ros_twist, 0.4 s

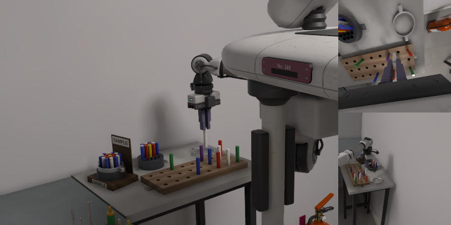R 749 -14 143, 0 0 -100, 19 -98 0, 10. Camera -630 677 576, 90 -36 -24, -39 -92 -6

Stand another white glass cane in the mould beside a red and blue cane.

twist: {linear: {x: 0.095, y: 0.188, z: 0.042}, angular: {x: 0.00, y: 0.00, z: 0.00}}
gripper: {position: 0.000}
